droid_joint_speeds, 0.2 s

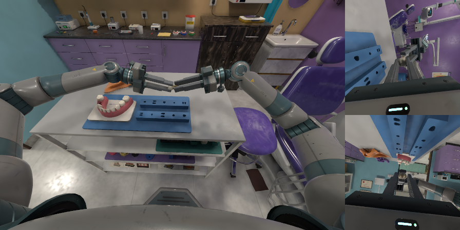R joints 58 39 -50 109 -69 53 141, 579 3 181, 0 95 -31, -100 0 -1, 34. L joints 80 50 -86 107 -29 37 16, 578 37 179, -2 -97 -24, -1 -24 97, 25. Torso joints 652. Base. Camera 132 4 512, 63 3 -77, 5 -100 0

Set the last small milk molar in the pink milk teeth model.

[-0.01, 0.12, 0.08, 0.02, 0.13, 0.08, -0.07, 0.73, 0.04, 0.17, 0.04, -0.01, -0.06, 0.21, -0.12, 0.99, 0.000, 0.000, 0.000, 0.00]
